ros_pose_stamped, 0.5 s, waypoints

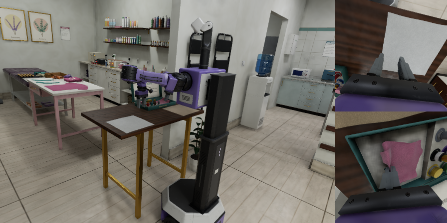R 659 -308 35, 9 31 -94, 0 95 32, 3. L 415 231 123, 0 0 -100, 0 100 0, 41. Base. Camera -735 1213 579, 63 -71 -31, -73 -68 7
right_pose: {position: {x: 0.6591, y: -0.3080, z: 0.0346}, orientation: {x: 0.008, y: 0.986, z: 0.160, w: 0.045}}
right_gripper: {position: 0.0027}
left_pose: {position: {x: 0.4148, y: 0.2313, z: 0.1233}, orientation: {x: 0.000, y: -1.000, z: 0.000, w: 0.000}}
left_gripper: {position: 0.0409}
base: {forward: 0.0000, left: 0.0000, turn_left: 0.000}

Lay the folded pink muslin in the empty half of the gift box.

right_pose: {position: {x: 0.6588, y: -0.3203, z: 0.0264}, orientation: {x: 0.006, y: 0.982, z: 0.182, w: 0.043}}
right_gripper: {position: 0.0177}
base: {forward: 0.0002, left: 0.0000, turn_left: 0.000}
